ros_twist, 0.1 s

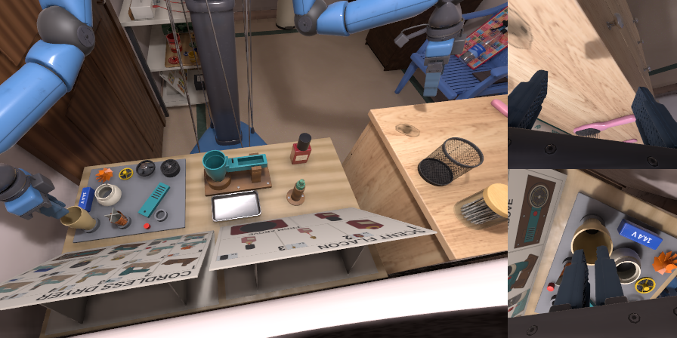R 591 -406 922, 0 0 -100, -80 -60 0, 13. L 359 619 1045, 24 35 -90, -79 62 3, 94. Base. Camera 842 52 1461, -51 6 -86, 11 99 1

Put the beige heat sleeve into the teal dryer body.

right_twist: {linear: {x: -0.005, y: 0.019, z: -0.060}, angular: {x: 0.00, y: 0.00, z: 0.00}}
right_gripper: {position: 0.013}
left_twist: {linear: {x: 0.000, y: 0.000, z: 0.000}, angular: {x: 0.00, y: 0.00, z: 0.00}}
left_gripper: {position: 0.094}
cmd_vel: {linear: {x: 0.000, y: 0.000}, angular: {z: 0.00}}
